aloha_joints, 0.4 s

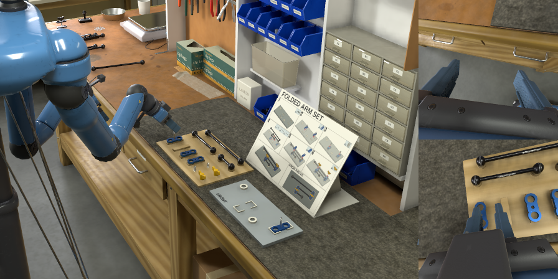R joints -43 29 75 -30 -77 48, 608 132 91, 65 -6 -76, -8 -100 0, 24. L joints 29 -12 132 0 -85 146, 419 403 101, 51 29 -81, 0 -94 -33, 94. Torso joints 807. Base. Camera -434 -1686 1192, 48 73 -48, 83 -55 0
[0.500, -0.201, 2.305, -0.006, -1.477, 2.550, 1.00, -0.753, 0.511, 1.313, -0.519, -1.339, 0.829, 0.26, 0.807, 0.000, 0.000, 0.000]

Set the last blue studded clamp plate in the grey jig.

[0.500, -0.202, 2.305, -0.006, -1.477, 2.550, 1.00, -0.783, 0.555, 1.210, -0.536, -1.300, 0.884, 0.26, 0.807, 0.000, 0.000, 0.000]
